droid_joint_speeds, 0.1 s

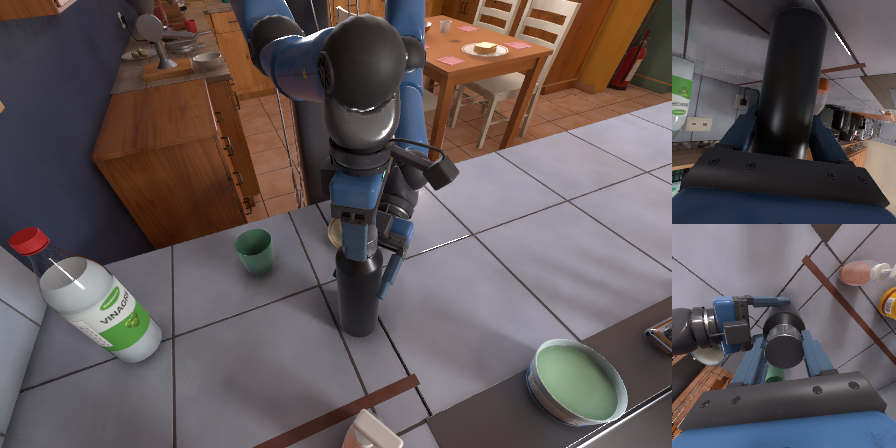R joints -2 58 50 0 -107 130, 720 -196 242, 0 0 -100, 79 -62 0, 48. L joints -26 40 39 53 -29 -61, 715 -193 125, 56 -70 -44, 78 62 0, 69. Torso joints 760. Camera 989 -322 559, -68 23 -70, 37 93 -5

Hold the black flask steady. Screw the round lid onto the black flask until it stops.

[0.00, -0.01, 0.02, 0.00, -0.01, 0.00, 0.61, 0.00, -0.01, 0.02, -0.02, -0.01, 0.02, 0.38, 0.000]
